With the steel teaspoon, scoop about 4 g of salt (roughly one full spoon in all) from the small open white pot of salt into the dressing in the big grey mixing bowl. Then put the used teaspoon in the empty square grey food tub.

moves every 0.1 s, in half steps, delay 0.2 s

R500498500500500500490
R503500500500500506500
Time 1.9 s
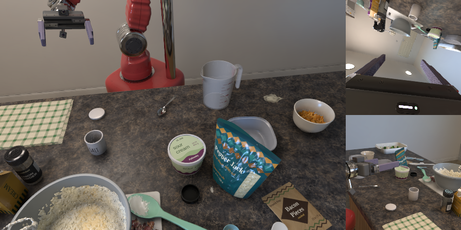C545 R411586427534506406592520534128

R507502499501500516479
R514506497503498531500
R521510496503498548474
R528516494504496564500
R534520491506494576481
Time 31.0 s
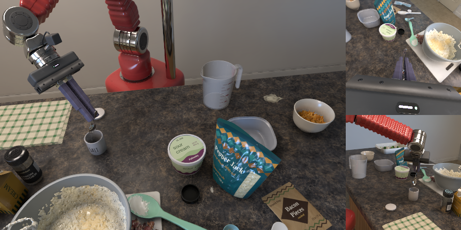C545 R437614369552575460440500420007

hold
hold
hold
hold
hold
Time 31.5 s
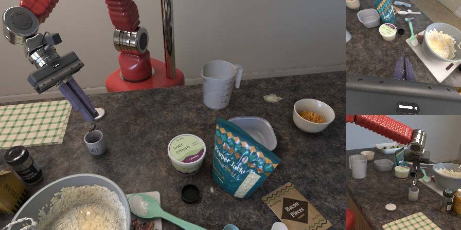C545 R437614369552575460440500420007

hold
hold
hold
hold
hold
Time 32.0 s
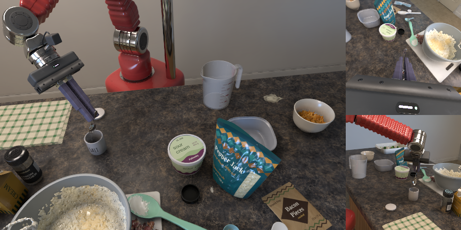C545 R437614369552575460440500420007

hold
hold
hold
hold
hold
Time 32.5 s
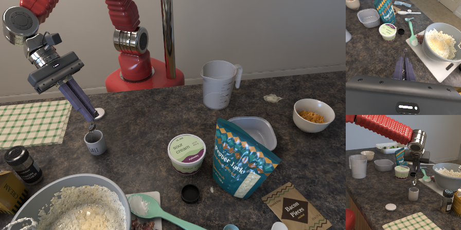C545 R437614369552575460440500420007

hold
hold
hold
hold
hold
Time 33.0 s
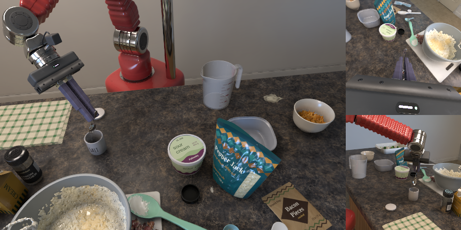C545 R437614369552575460440500420007

hold
hold
hold
hold
hold
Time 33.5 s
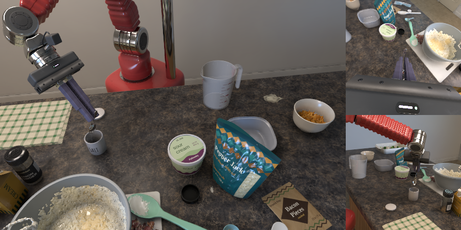C545 R437614369552575460440500420007

hold
hold
hold
hold
hold
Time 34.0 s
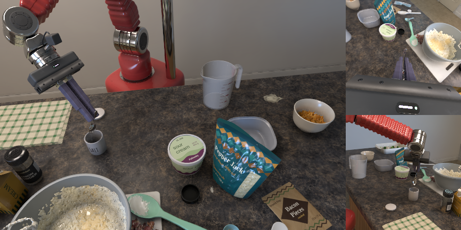C545 R437614369552575460440500420007

R496506504496500493500
R492514509491500486500
R486522511486500480500
R483526514483500477500
R484532513482500476500
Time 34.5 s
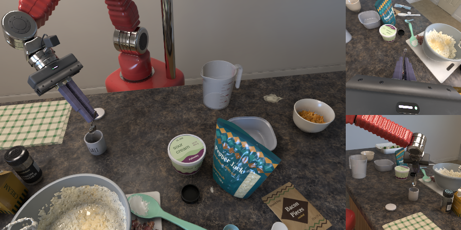C545 R436616370556571458440500420007

R489536511483500475500
R493538507486500480500
R497540503491500489500
R503536500499500499500
R506528497504500507500
